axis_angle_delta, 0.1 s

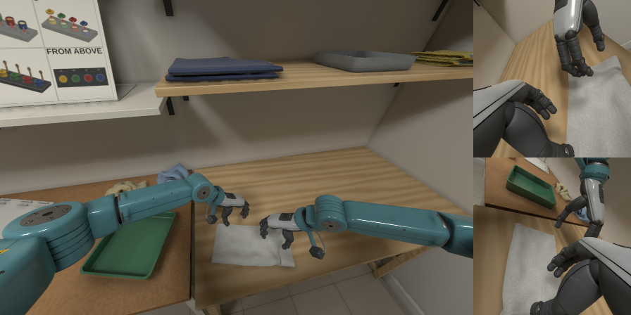R 361 -192 89, -11 7 -99, 72 69 -3, 54, tips 15 12 124, 21 81 126, 4 81 126. L 463 -82 89, -13 -1 -99, -31 95 3, 54, tips 16 -12 124, 21 -81 125, 4 -82 125. Base. Head -12 38. Camera 146 -18 633, 77 -16 -62, -21 -98 0

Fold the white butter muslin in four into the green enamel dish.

right position: -0.3 1.4 -0.4; rotation: -0.14 -0.29 0.95 6.3; gripper: 5.4; thumb: 0.0 0.0 0.0; index: 0.0 0.0 0.0; middle: 0.0 0.0 0.0
left position: -0.4 -1.1 -0.4; rotation: -0.07 -0.31 -0.95 6.3; gripper: 5.4; thumb: 0.0 0.0 0.0; index: 0.0 0.0 0.0; middle: 0.0 0.0 0.0
head: -0.2 0.0
